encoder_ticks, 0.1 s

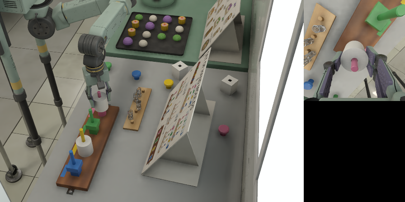R joints -19 107 82 114 71 91 -39, 556 -283 101, 0 0 -100, -84 -54 0, 52. Torso joints 606. Base. Camera 992 -1255 1081, -17 70 -69, 98 21 -2
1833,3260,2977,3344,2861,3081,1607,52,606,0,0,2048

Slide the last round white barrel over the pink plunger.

1833,3247,2998,3354,2881,3064,1603,47,606,0,0,2048
